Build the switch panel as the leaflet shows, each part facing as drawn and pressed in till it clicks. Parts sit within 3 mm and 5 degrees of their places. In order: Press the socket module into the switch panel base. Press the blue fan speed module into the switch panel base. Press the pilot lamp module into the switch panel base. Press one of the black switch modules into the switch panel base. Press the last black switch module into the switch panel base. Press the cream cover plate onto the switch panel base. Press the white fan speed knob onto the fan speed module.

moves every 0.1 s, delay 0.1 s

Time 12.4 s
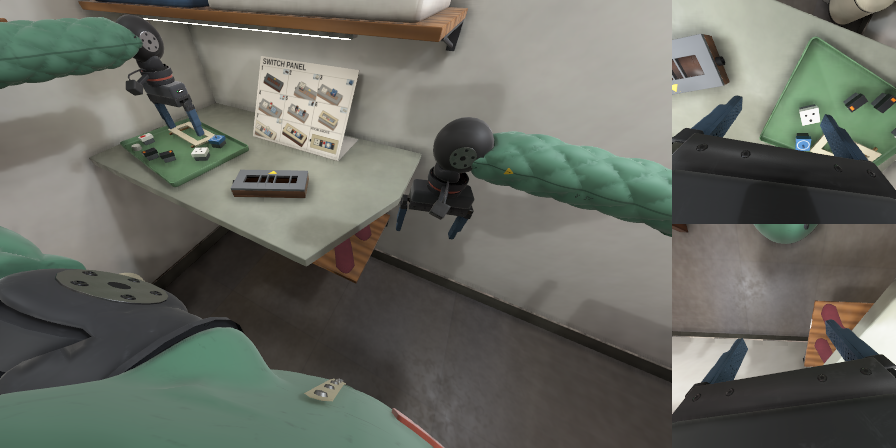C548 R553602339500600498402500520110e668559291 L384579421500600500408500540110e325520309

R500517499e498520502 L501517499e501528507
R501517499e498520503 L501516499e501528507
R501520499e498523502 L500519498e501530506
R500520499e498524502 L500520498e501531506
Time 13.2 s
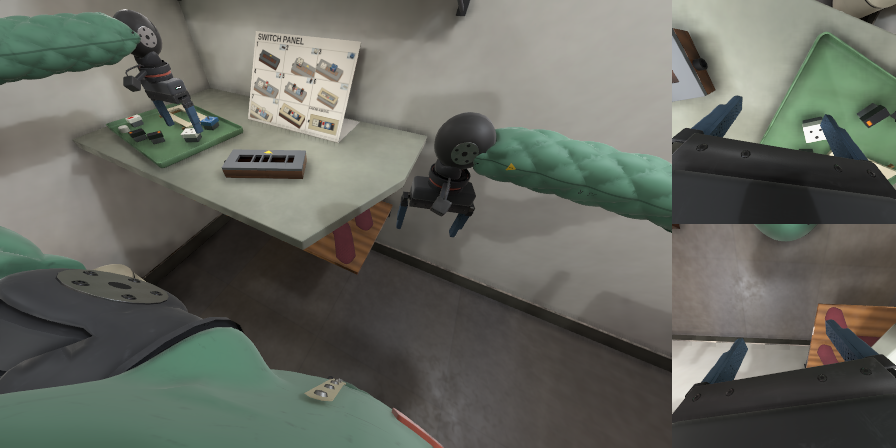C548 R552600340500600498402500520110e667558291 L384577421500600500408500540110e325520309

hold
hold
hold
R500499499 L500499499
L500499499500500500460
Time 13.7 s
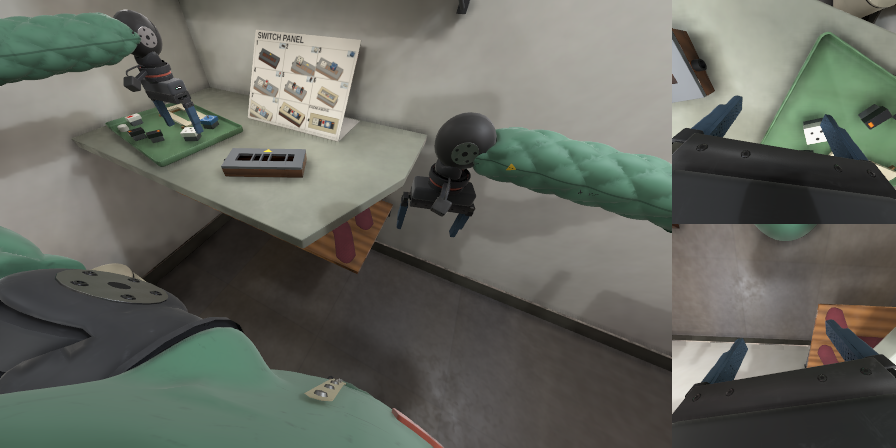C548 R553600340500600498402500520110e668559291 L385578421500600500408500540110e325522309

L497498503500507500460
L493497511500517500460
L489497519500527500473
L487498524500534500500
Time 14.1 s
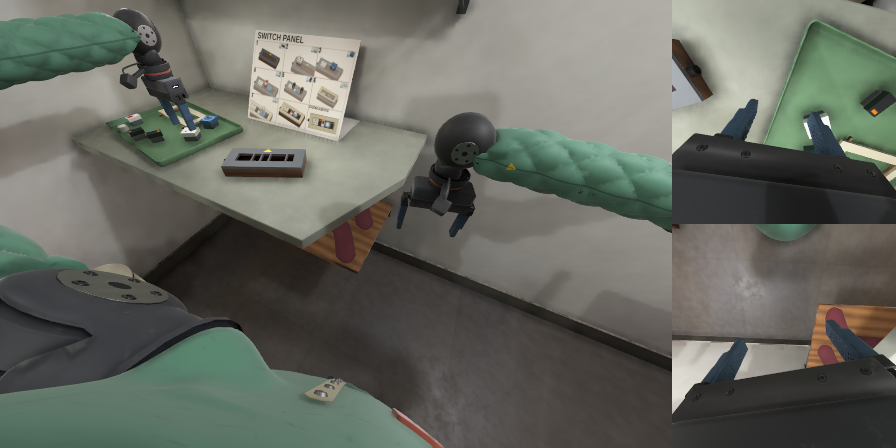C548 R552600340500600498402500520110e667559291 L382577425500600499416501555066e325524311

L486498526501536500500
L487497523501534500500
L488497520501532501500
L489498517501530501500
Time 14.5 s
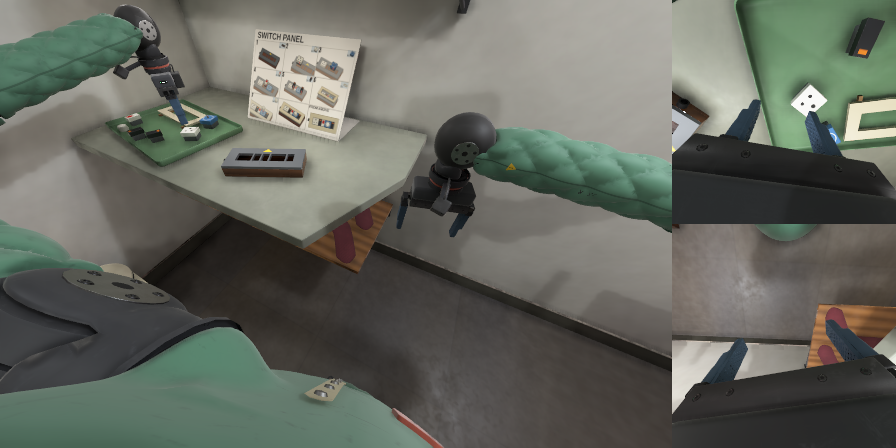C548 R553600340500600498402500520110e668559291 L377577436501600500454501589064e326541320

L492500513500527501500
L494499509500522501500e513532519
L496500506500515500500e509514514
L496500506501507500500
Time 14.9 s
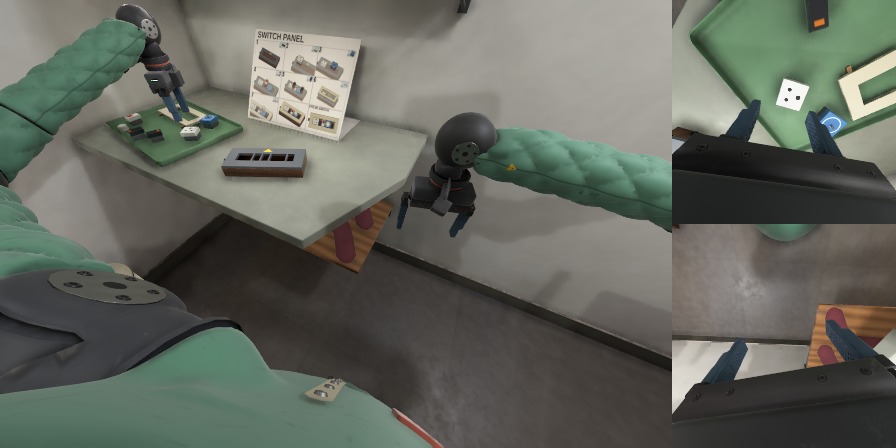C548 R553600339500600498402500520110e668559291 L373577442500600499488501599064e331559328

L496502506
hold
L499500500
hold
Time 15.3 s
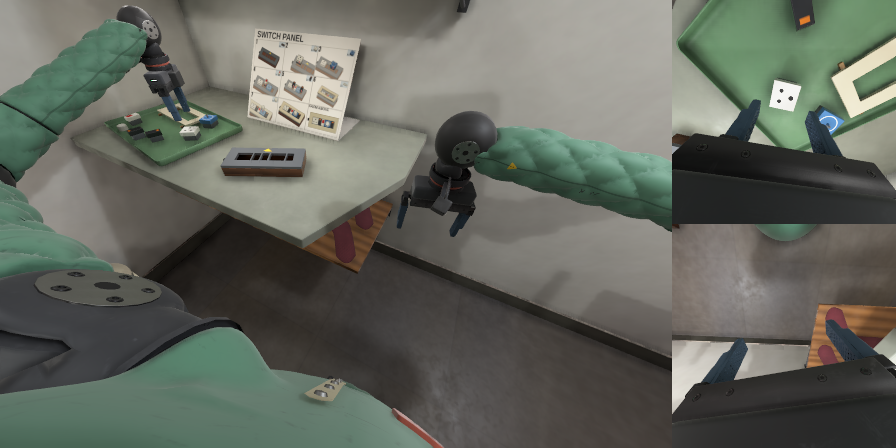C548 R553600339500600498402500520110e668559291 L372578444500600500492500600064e332560330

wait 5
L500497497
L500496496
hold
hold
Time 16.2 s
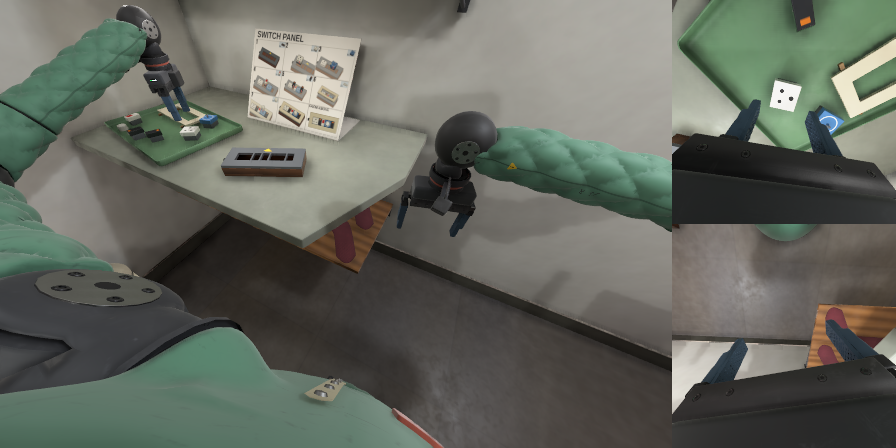C548 R553600339500600498402500520110e668559291 L372577444500600500492500600064e332560330

hold
L499510498500501500500
L498521498500502500500
L498523498
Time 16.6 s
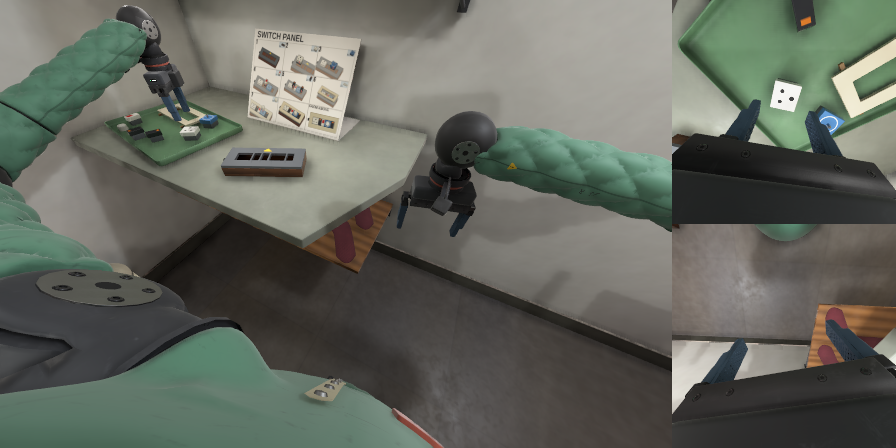C548 R553600339500600498402500520110e667559291 L372579444500600500492500600064e331559329

L499519498
L499517498
L500516498
L500509498
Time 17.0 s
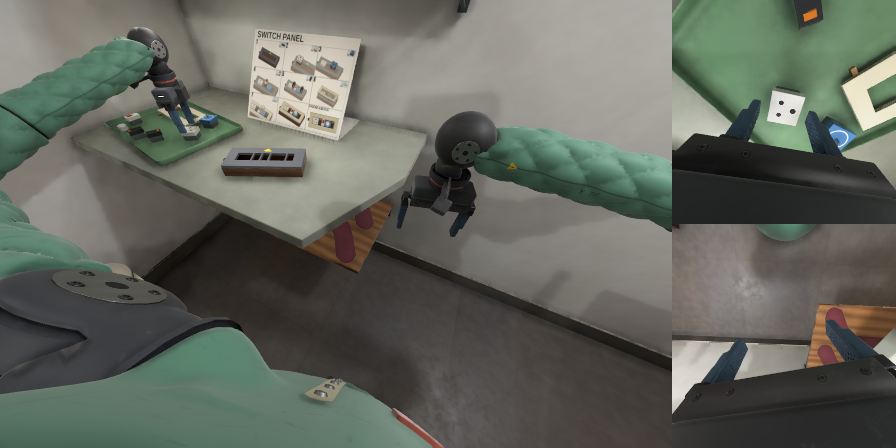C548 R553600339500600498402500520110e668559291 L371589444500600500493500600064e329556326

hold
hold
L500498498500500500470
hold
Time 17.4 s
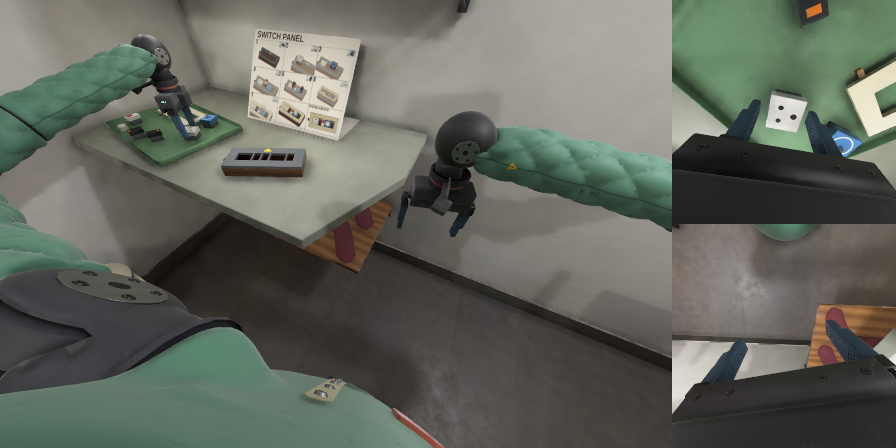C548 R553600339500600498402500520110e668559291 L371592444500600500493500600064e329555326

hold
hold
hold
hold
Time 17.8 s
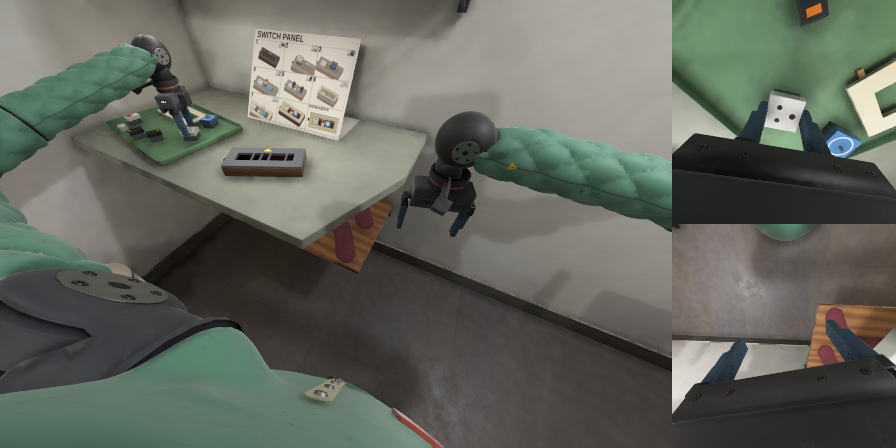C548 R553600339500600498402500520110e668559291 L371592444500600500493500600044e329555326

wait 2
L500481498
L502465497
L509459491
L520464484500501501500
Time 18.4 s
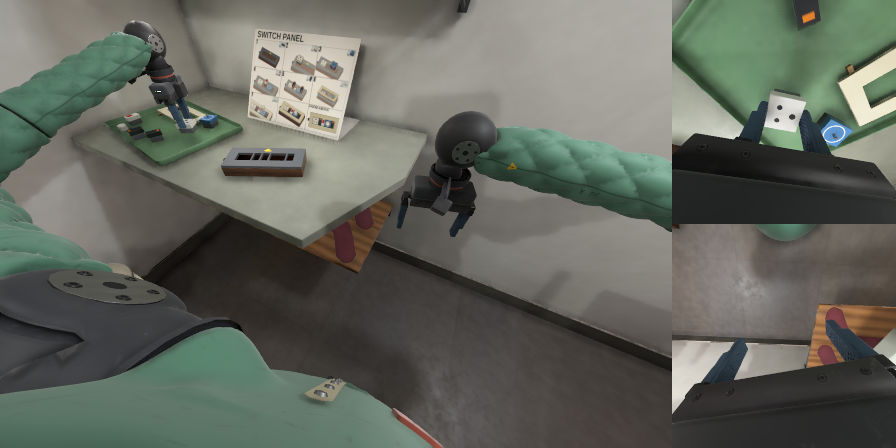C548 R553600339500600498402500520110e668559291 L372583443500600500493500600044e330557327

L534475474500502501500
L546488465500502500500
L551495460500502499500
L553498459500503499500
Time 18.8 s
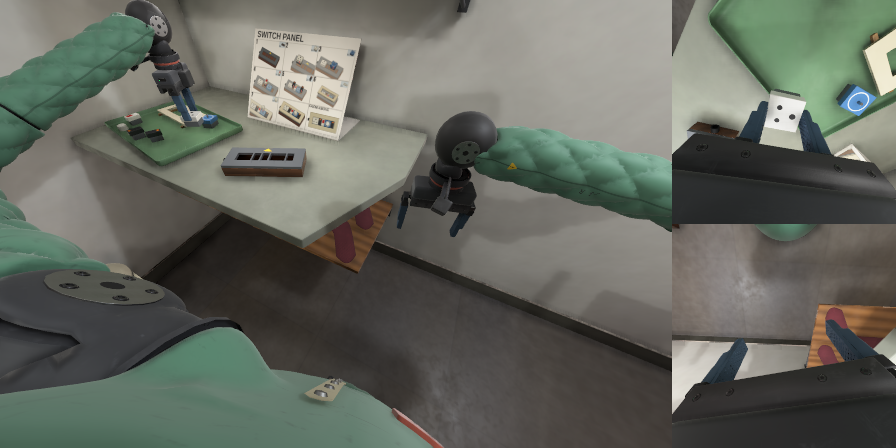C548 R553600339500600498402500520110e668559291 L388575432499600500496500600044e329555326

L554499459500503499500
L554500460499503499500
L553499461
L550499462500502499500
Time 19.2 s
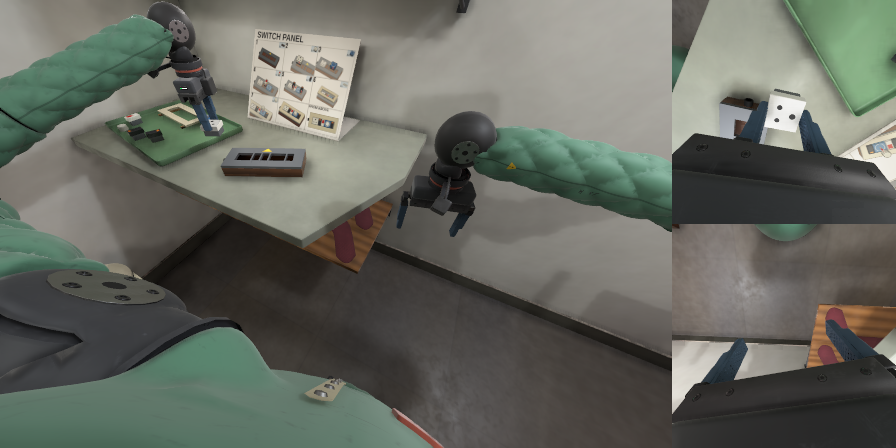C548 R552600340500600498402500520110e667559291 L410574416499600500500500600044e329553326

L543499467500502500500e513525519
L536500472499502500500e513519518
L527501480499502499500e509512513
L518504486e505503507
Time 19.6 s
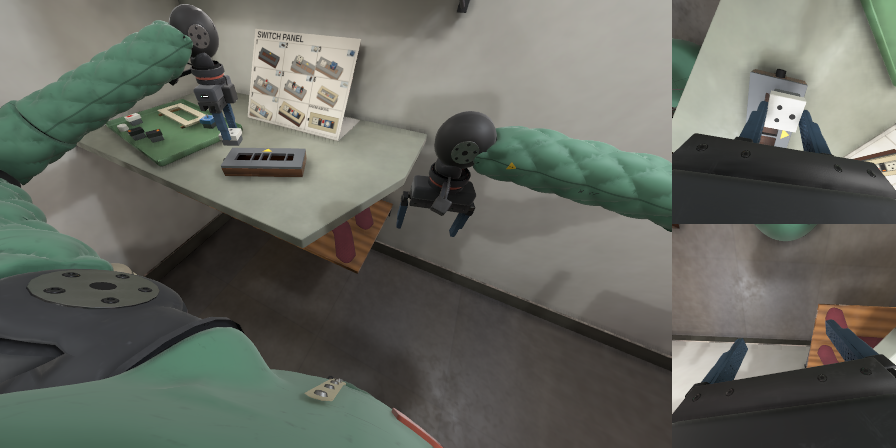C548 R552600340500600498402500520110e667559291 L427575404499600500502500600044e332561331

L510507492
L505508495
L502507497
hold
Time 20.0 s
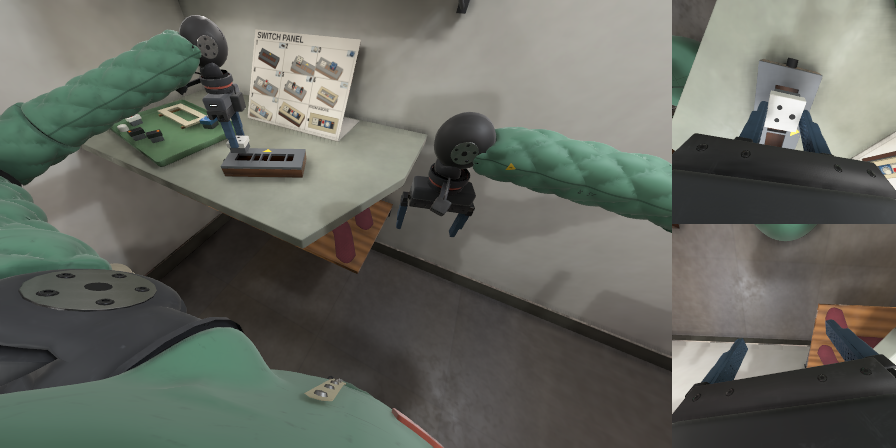C548 R552600340500600498402500520110e667559291 L431579401500600500503500600044e333561332

L500498499
hold
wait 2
L501503500
L502509500
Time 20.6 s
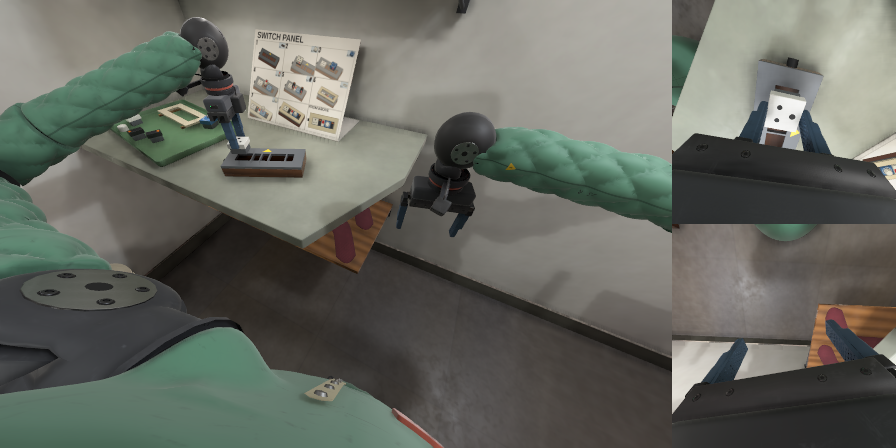C548 R552600340500600498402500520110e667559291 L431579401500600500503500600044e333560332

L502510500
L501508499
L500507498
L500507498
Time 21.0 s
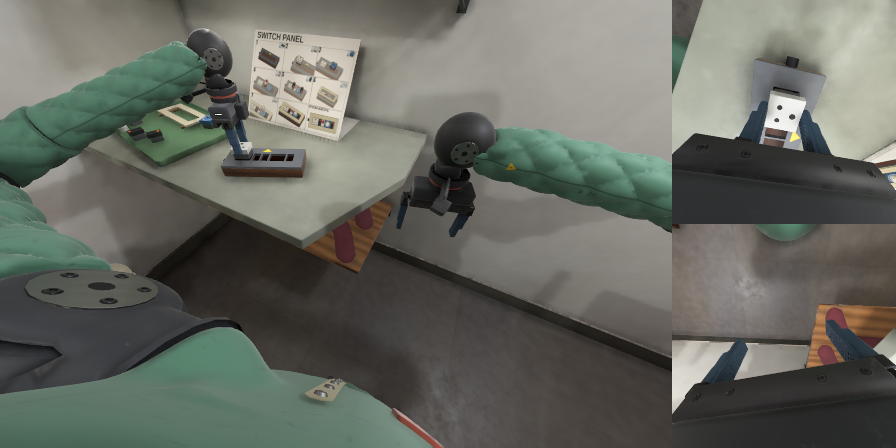C548 R552600340500600498402500520110e667559291 L431584402500600499503501600044e332561331

hold
L500501499
hold
L500498499
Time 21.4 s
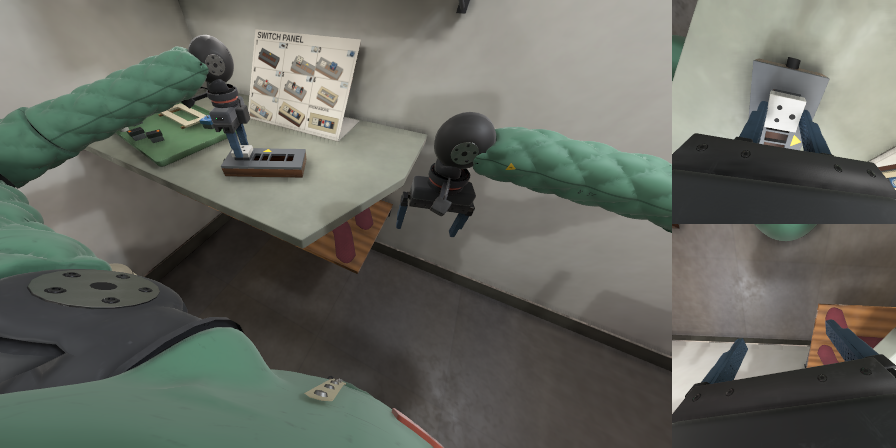C548 R552600340500600498402500520110e667559291 L431586401500600500503500600044e332560330

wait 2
L500503499
L500508499
L500511499
L500511498
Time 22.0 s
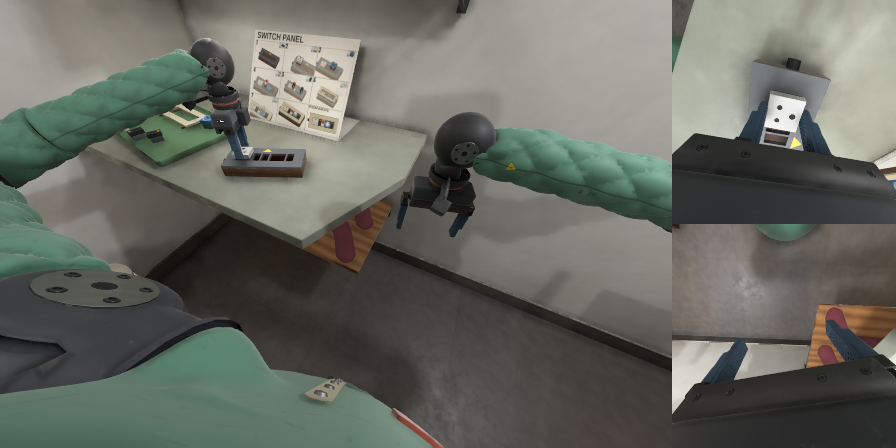C548 R552600340500600498402500520110e667559291 L431588402500600499503501600044e331559330

L500513499
L500516499
L500517499
L500516499
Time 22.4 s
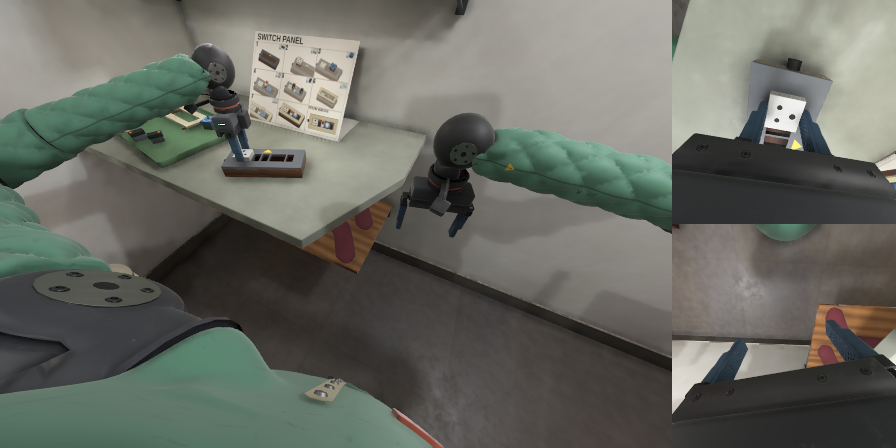C548 R552600340500600498402500520110e667559292 L431589402500600500503500600044e331559330

L501509499
L501501499
L500500499
hold
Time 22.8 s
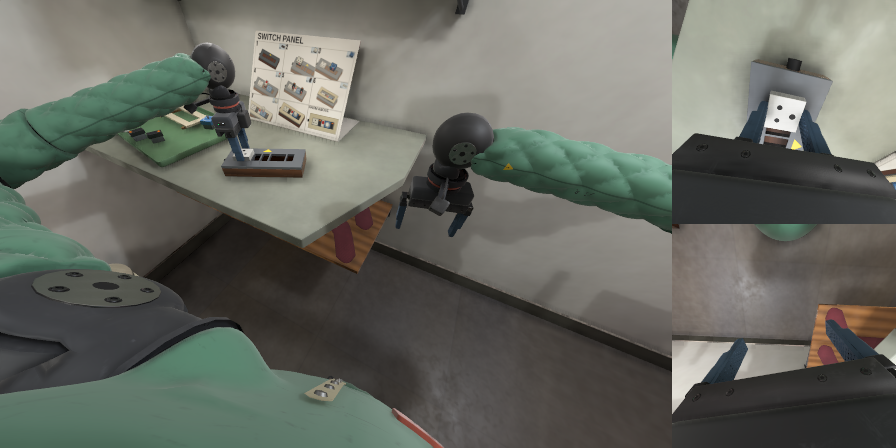C548 R552600340500600498402500520110e667559292 L431588402500600500503500600044e331559330

hold
hold
L500498498500500500500
hold
hold
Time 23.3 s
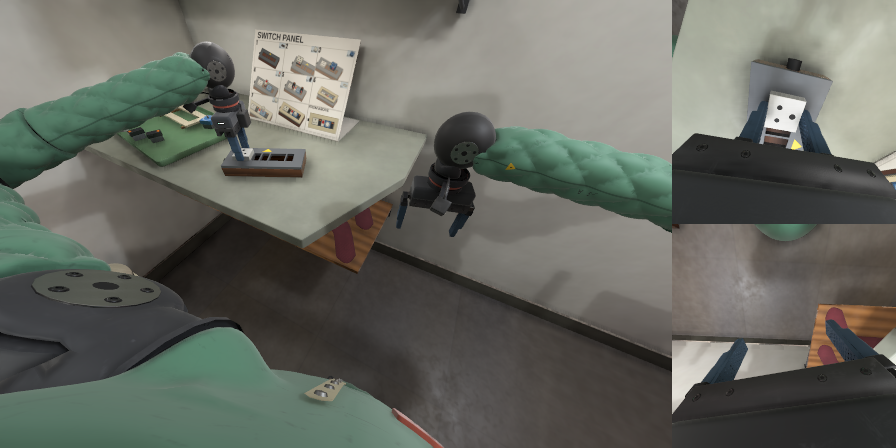C548 R552600340500600498402500520110e667559291 L431588402500600500503500600044e331559329

hold
L501498498500500500520
hold
hold
L500498499
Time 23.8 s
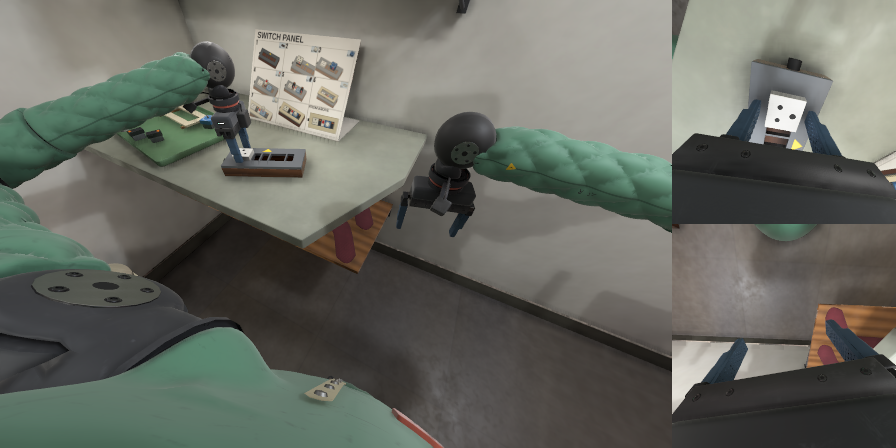C548 R552600340500600498402500520110e667559291 L431588402500600500503500600064e331559329

L500497499
L499485500
L497470503500499501500
L487469517500490501500
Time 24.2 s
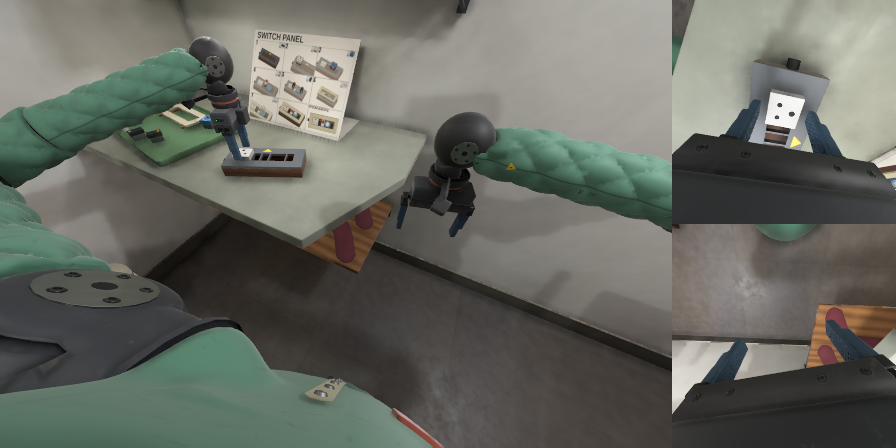C548 R552600340500600498402500520110e667559291 L431585402500600500503500600064e331559330

L475481532500479500500
L465491544500472500500
L460496550500469500500
L458498552500467500500
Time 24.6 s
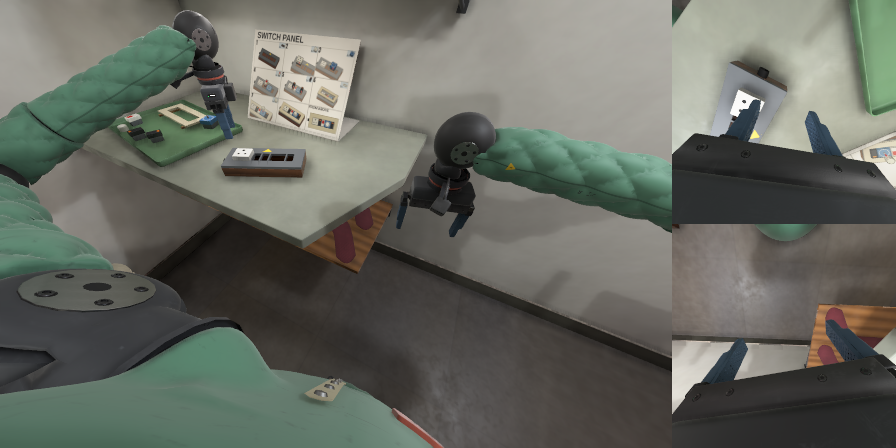C548 R552600340500600498402500520110e667559291 L419577417500600499472501596064e334562333

L458499553501467501500
L458499553501467501500
L457499555501466501500
L458498553501467501500
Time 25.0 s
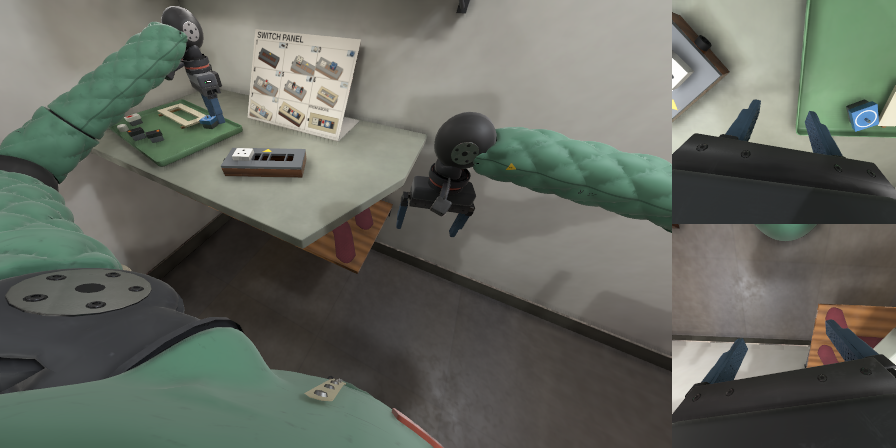C548 R552600340500600498402500520110e667559291 L401577440501600499430501571064e339568339

L460498551501469501500
L466499543501472501500e522502525
L472500536501476501500e516490520
L479500525501482501500e511487515
